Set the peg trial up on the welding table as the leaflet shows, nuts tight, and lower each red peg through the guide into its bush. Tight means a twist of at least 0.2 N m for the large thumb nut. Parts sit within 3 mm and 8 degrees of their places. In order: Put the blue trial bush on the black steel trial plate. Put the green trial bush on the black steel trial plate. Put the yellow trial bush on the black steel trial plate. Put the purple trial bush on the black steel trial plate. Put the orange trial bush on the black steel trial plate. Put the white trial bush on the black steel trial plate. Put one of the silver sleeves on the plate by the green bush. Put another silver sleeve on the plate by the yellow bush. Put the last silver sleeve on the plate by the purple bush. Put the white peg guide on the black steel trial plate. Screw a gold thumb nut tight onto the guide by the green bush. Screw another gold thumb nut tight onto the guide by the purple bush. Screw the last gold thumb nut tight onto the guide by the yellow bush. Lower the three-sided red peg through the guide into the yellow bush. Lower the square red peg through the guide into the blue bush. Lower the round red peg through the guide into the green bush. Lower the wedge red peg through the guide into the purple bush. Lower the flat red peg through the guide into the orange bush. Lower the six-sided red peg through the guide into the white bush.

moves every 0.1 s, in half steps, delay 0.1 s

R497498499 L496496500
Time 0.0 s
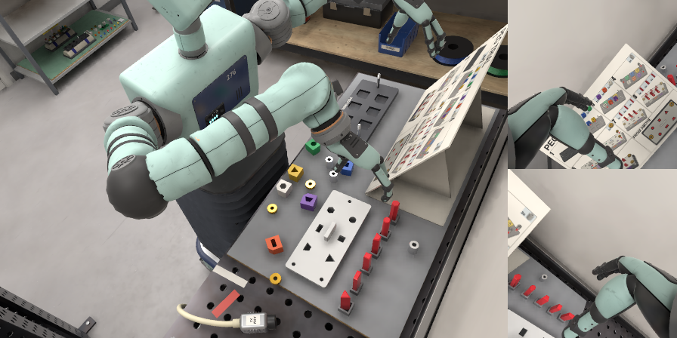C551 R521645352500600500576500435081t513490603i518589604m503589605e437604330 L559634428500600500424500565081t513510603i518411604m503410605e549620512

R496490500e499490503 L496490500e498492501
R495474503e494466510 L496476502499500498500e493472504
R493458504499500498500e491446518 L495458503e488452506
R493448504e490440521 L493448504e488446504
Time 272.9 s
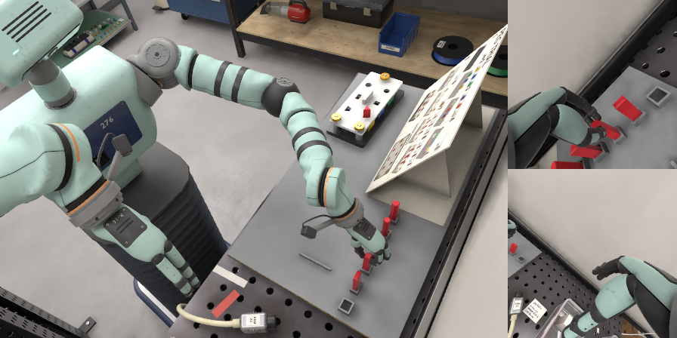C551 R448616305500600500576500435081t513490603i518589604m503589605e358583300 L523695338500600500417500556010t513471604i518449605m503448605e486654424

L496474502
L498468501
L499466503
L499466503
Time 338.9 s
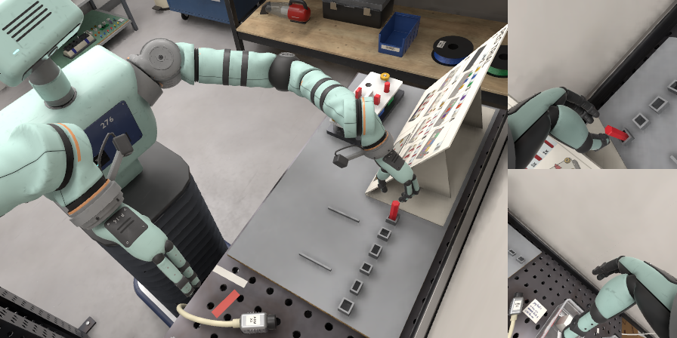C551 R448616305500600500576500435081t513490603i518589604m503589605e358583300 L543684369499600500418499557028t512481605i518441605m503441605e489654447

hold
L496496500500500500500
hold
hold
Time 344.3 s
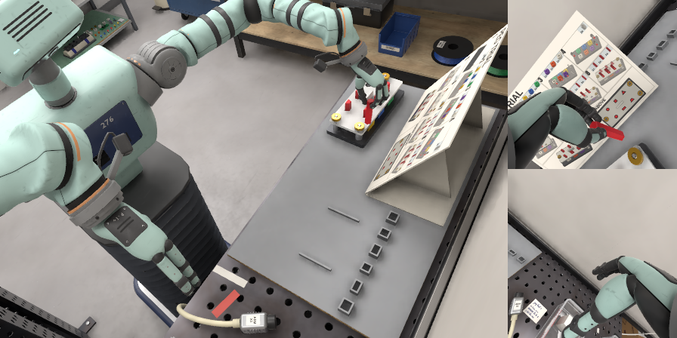C551 R448616305500600500576500435081t513490603i518589604m503589605e358583300 L540671431500600499420501561010t513472604i518451605m503449606e471634499

L514498603502502499500
L514500603t499497499m500503498
L516500602
L514502598503502501500
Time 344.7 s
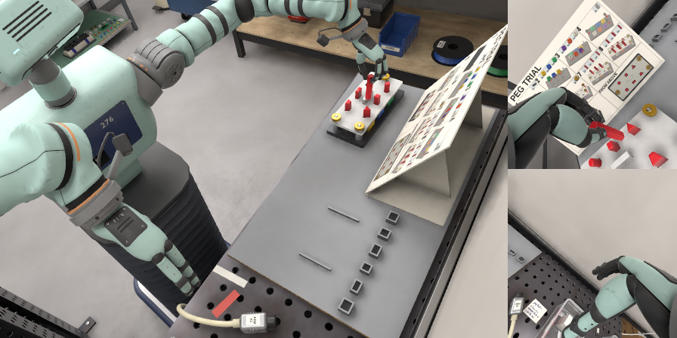C551 R448616305500600500576500435081t513490603i518589604m503589605e358584300 L544671453500600499421501562010t513472604i518451605m503449606e464638506

L512510586
L508518570
L504526547
L501532529
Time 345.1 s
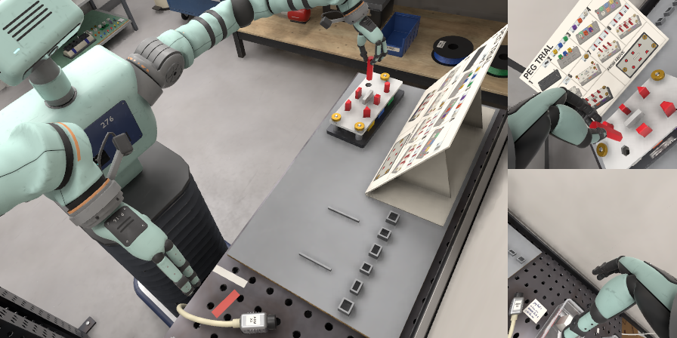C551 R448616305500600500576500435081t513490603i518589604m503589605e358584300 L547674473500600499422501563010t513472604i518451605m503449605e461643508

L499526512
L496518502
hold
L497498499
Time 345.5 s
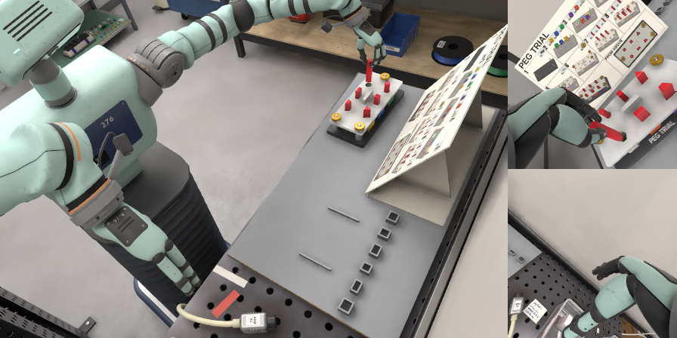C551 R448616305500600500576500435081t513490603i518589604m503589605e358584300 L548680477500600500422500562010t513472604i518451605m503449605e460646508

hold
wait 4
L495494498
hold
hold
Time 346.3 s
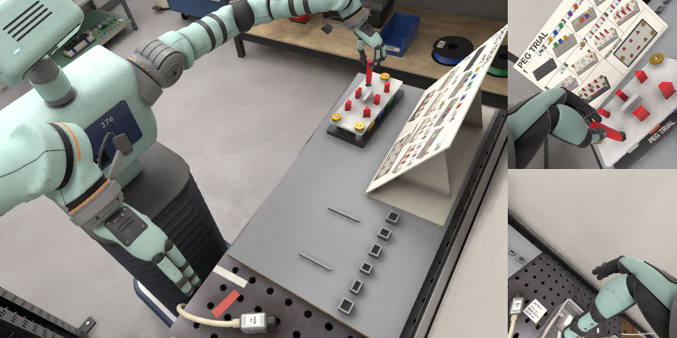C551 R448616305500600500576500435081t513490603i518589604m503589605e358584300 L548680476500600500422500562010t513472604i518451605m503449605e460646508

hold
L497496499497522499500
L497496499496542497500
L497500499499530498500
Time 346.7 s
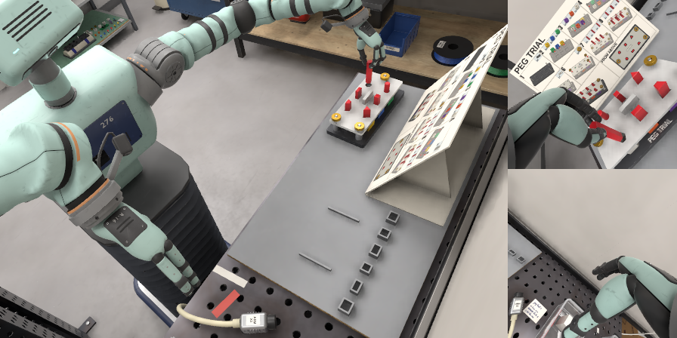C551 R448616305500600500576500435081t513490603i518589604m503589605e358584300 L548680476500600499430501571010t513472604i518451605m503449605e461647507

L496502500
L496500500
L496500500
L496502500
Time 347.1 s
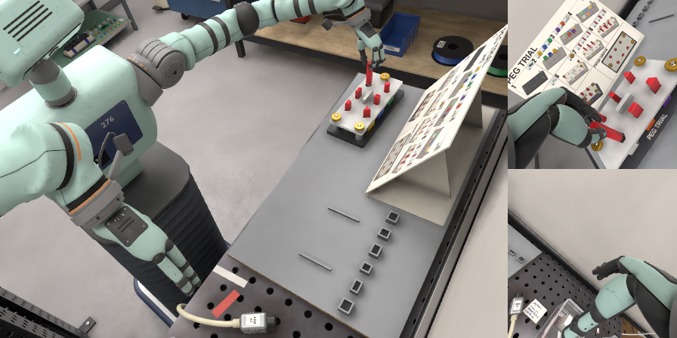C551 R448616305500600500576500435081t513490603i518589604m503589605e358584300 L548681476501600499436501577010t513472604i518451605m503449605e463649505

L497504499
L497504499
L497504499
L496504500
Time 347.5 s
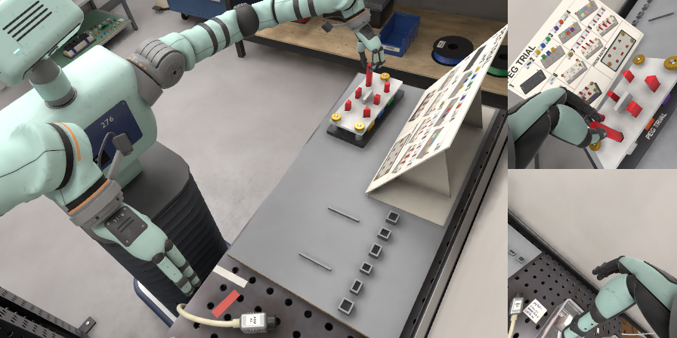C551 R448616305500600500576500435081t513490603i518589604m503589605e358584300 L548683476501600499436501577010t513472604i518451605m503449605e463649505

L496504500
hold
hold
hold
L497502499
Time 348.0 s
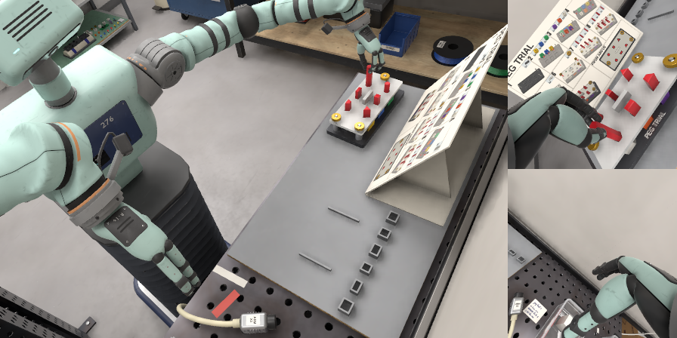C551 R448616305500600500576500435081t513490603i518589604m503589605e358584300 L548684476501600499436501577010t513472604i518451605m503449605e463650505

L498508501499500503500
L498510501
L497508499
L496504500
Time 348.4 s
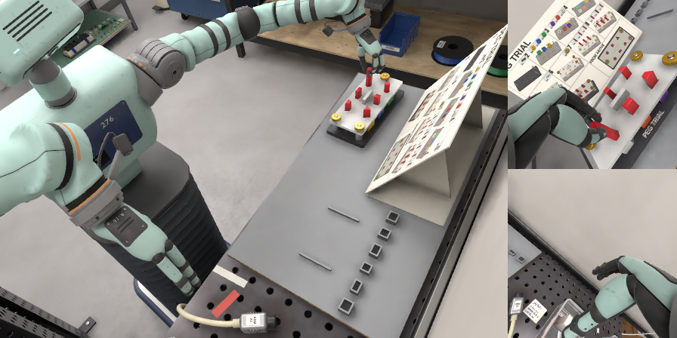C551 R448616305500600500576500435081t513490603i518589604m503589605e358584300 L548687476499600498436501577010t513472604i518451605m503449605e463651504

L496502500
L497502499
L497502499
L497502499
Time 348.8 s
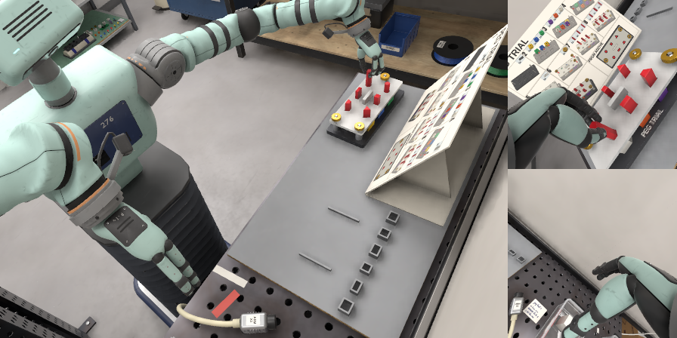C551 R448616305500600500576500435081t513490603i518589604m503589605e358584300 L548688476499600498436501577010t513472604i518451605m503449605e463652504

L496502500
hold
hold
hold
L497500499500504500500
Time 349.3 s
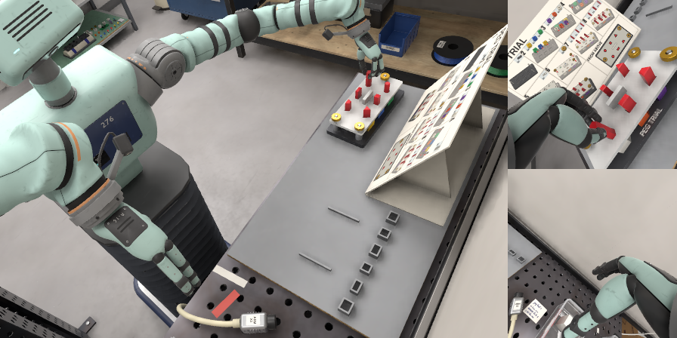C551 R448616305500600500576500435081t513490603i518589604m503589605e358584300 L548689476499600498436501577010t513472604i518451605m503449605e463653504

L497506499500506500500
L497510499
L497512499
L498510501
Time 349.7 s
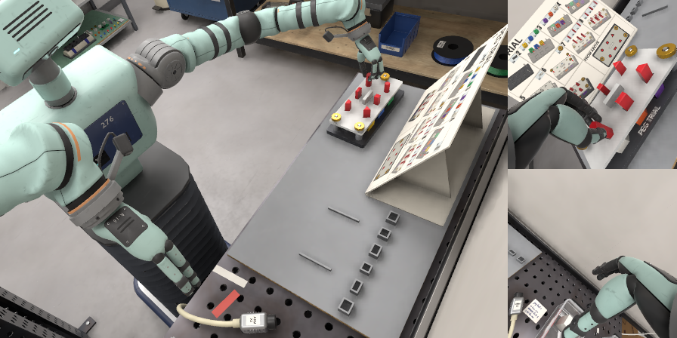C551 R448616305500600500576500435081t513490603i518589604m503589605e358584300 L548692476499600498438501578010t513472604i518451605m503449605e464654503

L496508502
L496504500
L497502499
hold
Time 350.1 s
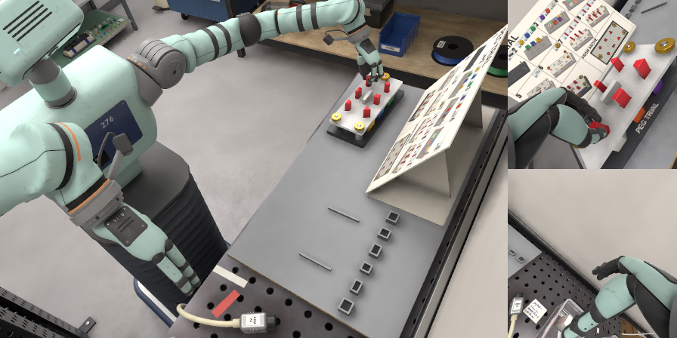C551 R448616305500600500576500435081t513490603i518589604m503589605e358584300 L548694476499600498438501578009t513472604i518451605m503449605e463655503

hold
Lt499498500m500502500
Lt500499500m500501500
Lt500501500i500499500m500499500
Lt500501500i500498500
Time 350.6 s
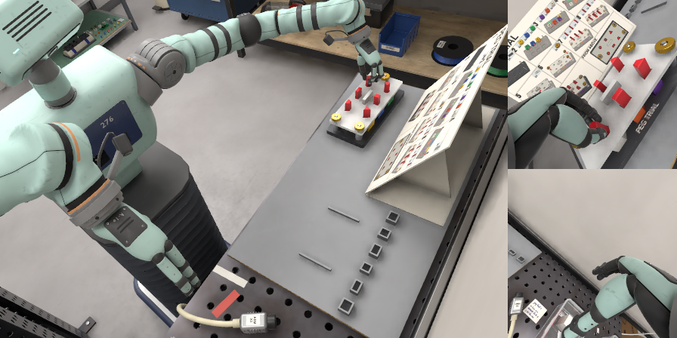C551 R448616305500600500576500435081t513490603i518589604m503589605e358584300 L548694476499600498438501578010t513473605i518451605m503449605e464656502

Lt500502500i500497500m500498500
Lt500503500i500497500m500497500
Lt500504500i500496500m500496500
Li500495500
hold
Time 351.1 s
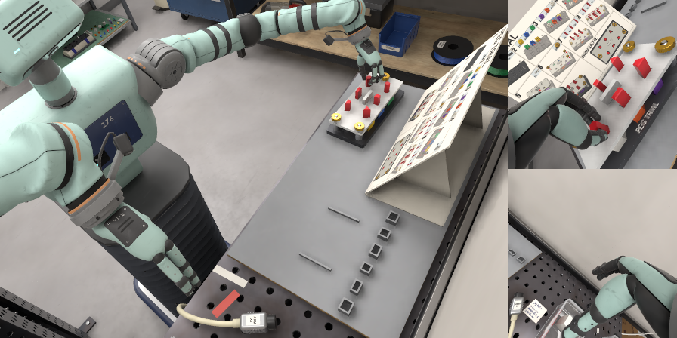C551 R448616305500600500576500435081t513490603i518589604m503589605e358584300 L548694476499600498438501578017t513476605i518447605m503446605e464656503

hold
hold
hold
L497494499
L496486500m501499500
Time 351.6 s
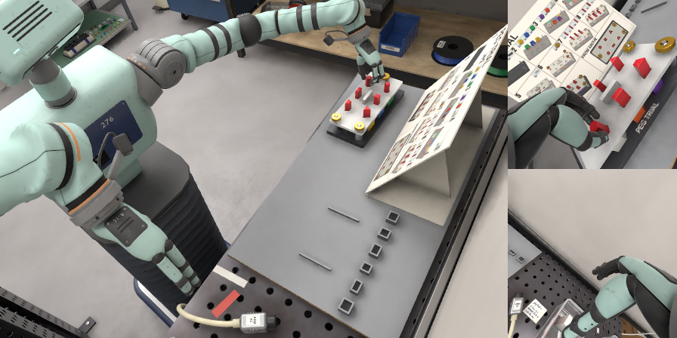C551 R448616305500600500576500435081t513490603i518589604m503589605e358584300 L548694476499600498438501578021t513477605i518444605m503444605e464656503

L496476500t500503500i500498500m501497500
L492460502t500508500i500492500m500492500
L488444506t500514500i500487500m500487500
L478436514i500488500m500488500
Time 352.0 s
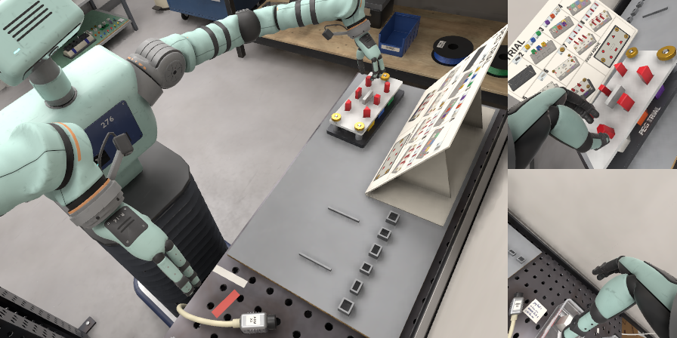C551 R448616305500600500576500435081t513490603i518589604m503589605e358584300 L547688477499600498438501578030t513482605i518439605m504439605e463653504

L471432522m500493500
L464434527
L463438525
L471454519500500500500
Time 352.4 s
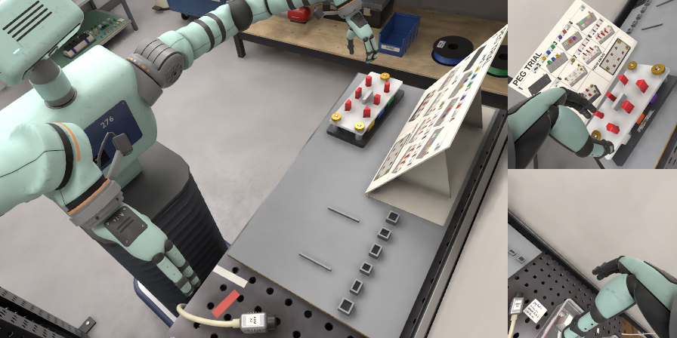C551 R448616305500600500576500435081t513490603i518589604m503589605e358584300 L541674481500600498438501578049t512492605i518429605m504430605e459646509

L480470513
L489484505
hold
hold
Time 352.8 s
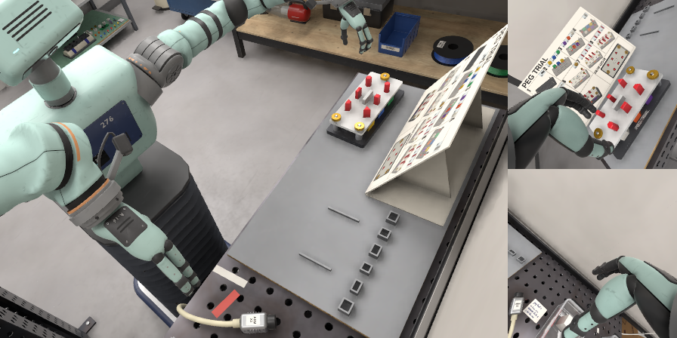C551 R448616305500600500576500435081t513490603i518589604m503589605e358584300 L538669484500600498438501578050t513492605i518429605m504430605e456644512

hold
hold
hold
hold
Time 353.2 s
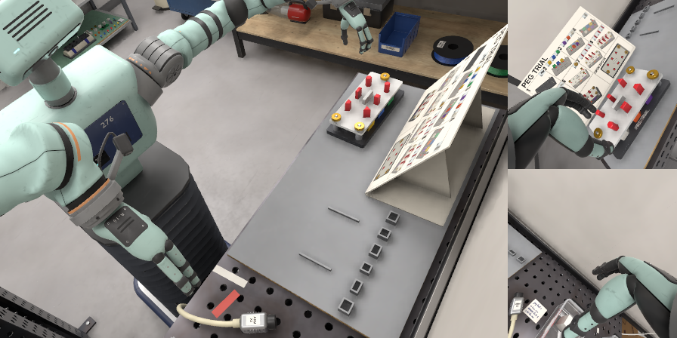C551 R448616305500600500576500435081t513490603i518589604m503589605e358584300 L538669484500600498438501578050t513492605i518429605m504430605e456644512

hold
hold
hold
hold
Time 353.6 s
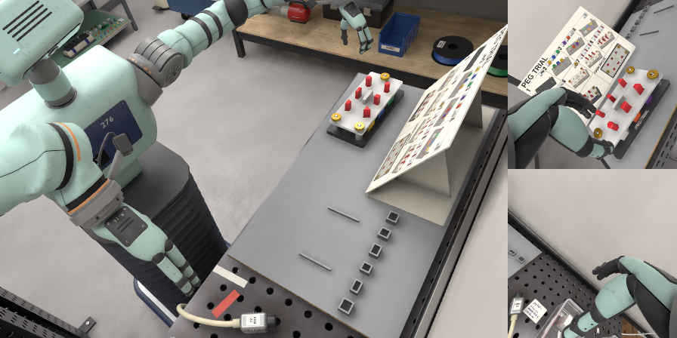C551 R448616305500600500576500435081t513490603i518589604m503589605e358584300 L538669484500600498438501578050t513492605i518429605m504430605e456644512

done
